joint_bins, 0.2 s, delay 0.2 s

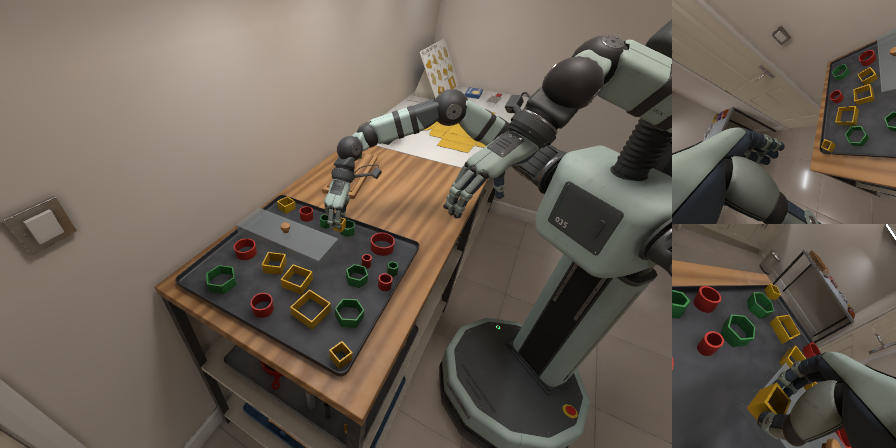R joints 127 23 -8 61 -38 -41 -39, 628 -308 949, 1 0 -100, 70 71 1, 22, tips 13 22 104, 20 57 105, 5 56 105, -9 35 47. L joints 156 -2 55 61 73 -42 -30, 519 39 1225, 0 0 -100, -100 0 0, 81, tips 13 10 103, 18 -89 104, 3 -89 105, -11 -90 102. Torso joints 651. Base. Camera 895 395 1547, -27 -73 -63, -94 35 0

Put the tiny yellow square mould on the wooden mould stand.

144 132 110 149 138 143 132 25 128 128 128 128 128 128 128 128 128 128 128 128 128 128 128 128 128 128 128 255 128 128 128 128 128 128 128 128 128 128 128 128 128 128 128 128
